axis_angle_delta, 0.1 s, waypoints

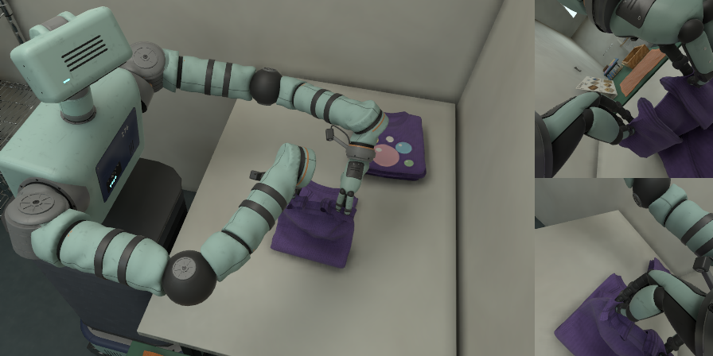R 494 61 158, -1 -15 -99, 4 99 -15, 0, tips 10 36 103, 17 46 105, 3 48 106. L 615 53 159, 0 -22 -97, 0 97 -22, 0, tips 14 -34 103, 21 -46 105, 3 -46 105. Base. Camera 592 -563 1018, -15 60 -79, 97 25 0

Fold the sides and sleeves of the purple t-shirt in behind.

right position: 0.1 1.3 -0.7; rotation: 1.00 -0.05 -0.03 3.6; thumb: 0.6 2.3 -1.2; index: 0.0 -1.8 -0.9; middle: 0.1 -1.1 -0.6
left position: 0.1 1.2 -0.7; rotation: -0.98 0.17 -0.09 1.2; thumb: 0.3 -2.4 -1.2; index: -0.5 1.6 -0.8; middle: 0.2 0.8 -0.4
base: 0.0 0.0 0.0
